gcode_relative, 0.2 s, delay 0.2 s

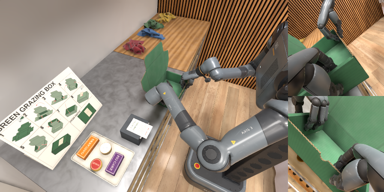R 433 -87 858, 1 0 -100, 99 15 1, 0, tips 17 41 123, 24 55 124, 6 52 125, -13 49 120. L 506 78 847, -1 -17 -98, 5 98 -18, 15, tips 17 -33 122, 25 -63 126, 6 -64 125, -14 -64 121. Base. Camera 356 658 1555, 30 -59 -75, -89 -45 -1

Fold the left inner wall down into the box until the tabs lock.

T1 G91 G1 X0.0 Y0.0 Z0.0 A0.0 B0.0 C0.0 S0.3
T2 G91 G1 X0.4 Y0.0 Z-1.4 A3.1 B0.0 C0.4 S0.1
T2 M100 (thumb) -0.1 -3.2 -1.6
T2 M100 (index) -0.1 1.0 -0.9
